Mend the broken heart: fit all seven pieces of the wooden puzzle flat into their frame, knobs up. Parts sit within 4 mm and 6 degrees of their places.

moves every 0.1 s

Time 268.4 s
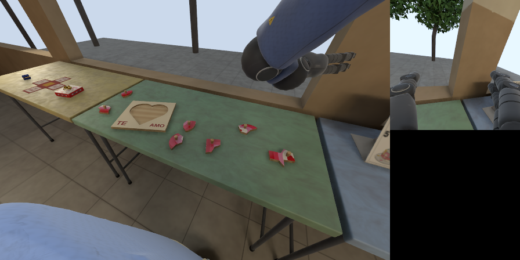C541 R602537384570508571571487431152t500408677i515590678m485590678e565437273 E537541

R498499500
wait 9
B500501503
B501503512
B501506523
R498499501 B501509535
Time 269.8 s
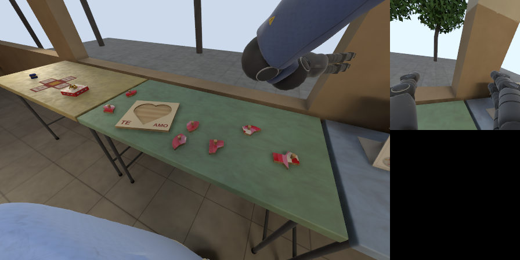C541 R601537384570508571571488431152t500408677i515590678m485590678e565437273 E537541

B501512545
B502515555
B502518563
B502519570
B502520575
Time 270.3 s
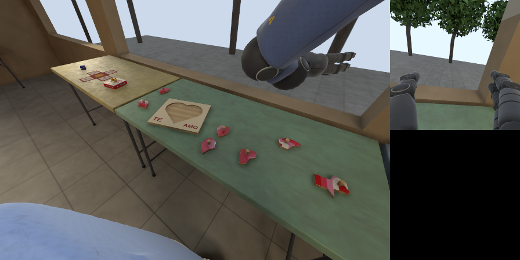C541 R601537384570508571571487431152t500408677i515590678m485590678e565437273 E537541

B503521579
B503522580
B502522579
B502521577
B502520573
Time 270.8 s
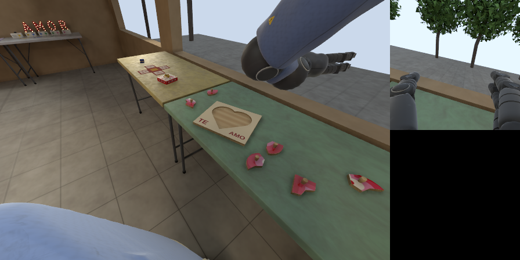C541 R602537384571508570571487430152t500408677i515590678m485590678e565437272 E537541

B502518567
B502516559
B502514551
B502511541
B501508529
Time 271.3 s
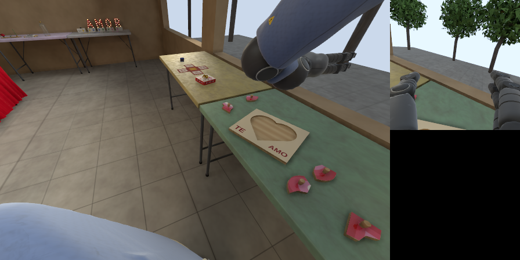C541 R602537384571508570571487430152t500408677i515590678m485590678e565437272 E537541

B501505517
hold
hold
hold
hold
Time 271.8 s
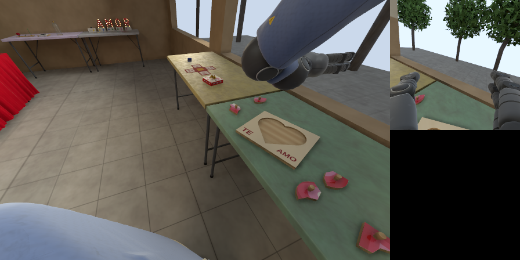C541 R602537384571508570571487431152t500408677i515590678m485590678e565437273 E537541

hold
hold
R499498500
R499495500e502498502
R498491499e501494502
R498488499e501490502
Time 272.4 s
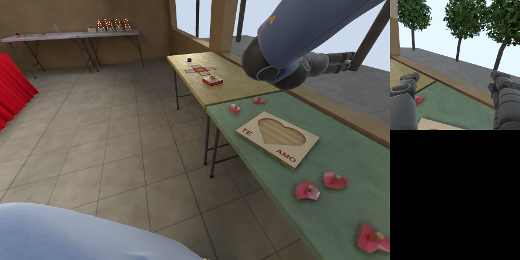C541 R602537384570508571571487431152t500408677i515590678m485590678e565437273 E537541

R498486500e502488502
R499482500e502485502
R499479500e502482502
R498476499e502479501
R498474499e503478499
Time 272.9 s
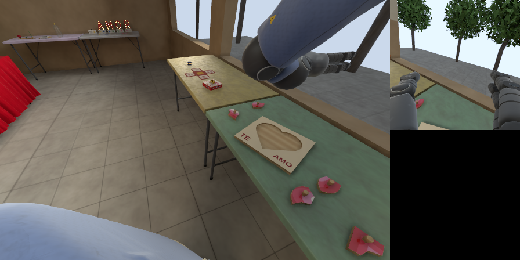C541 R602536384570508571571487431152t500408677i515590678m485590678e565437272 E537541

R498472500e504478498
R499474500e504479499
R499477500e502480501
R499479500e501481502
R498479500e501481502
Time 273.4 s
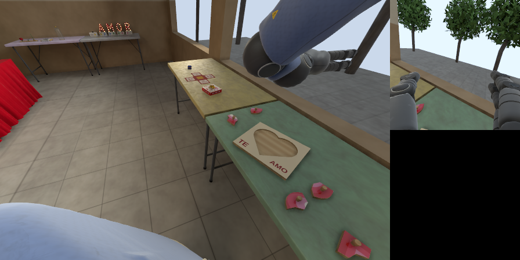C541 R602535384570508571571487431152t500408677i515590678m485590678e565436271 E537541

R498479499e502481503
R498477499e502480502
R498477500e502480502
R498477500e502480501
R498478500e502481502
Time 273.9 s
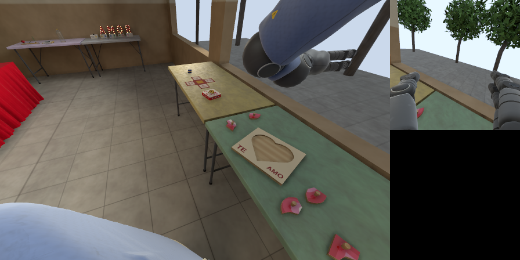C541 R602535384570508571571487431152t500408677i515590678m485590678e565436271 E537541

R499479499e502481503
R499478499e502480502
R498478500e502480502
R498478500e501481502
R498479500e501481502
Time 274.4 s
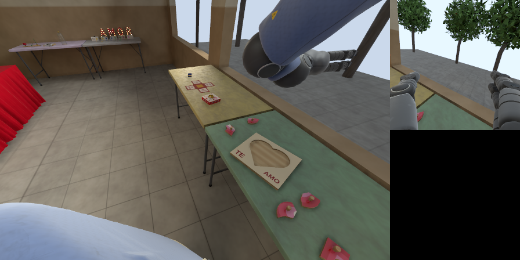C541 R602535384570508571571487431152t500408677i515590678m485590678e565436271 E537541

R498478500e502481502
R498477499e503480501
R498477499e503480501
R498478499e502481502
R498479500e502481503
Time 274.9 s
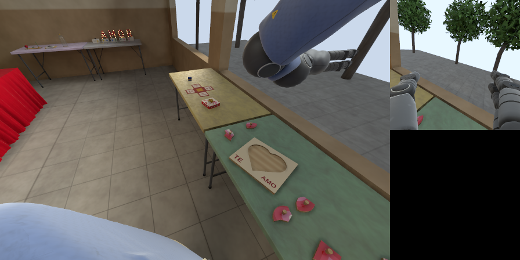C541 R602535384570508571571487431152t500408677i515590678m485590678e565436271 E537541

R498478500e502480502
R498478500e502480502
R499477500e502480501
R499478500e502481502
R498478499e502481502
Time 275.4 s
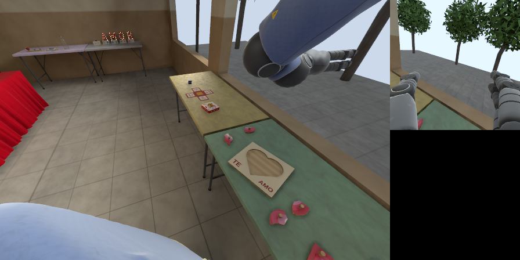C541 R602535384570508571571487431152t500408677i515590678m485590678e565436271 E537541

R498478499e502481502
R498477500e502480501
R498478500e502481502
R498479499e502481503
R498478499e502481503
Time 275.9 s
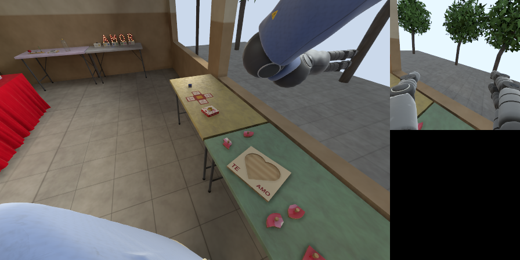C541 R602535384570508571571487431152t500408677i515590678m485590678e565436271 E537541

R498476500e503480501
R498477500e503481502
R498479499e502481503
R498478499e502480502
R498478500e502480502
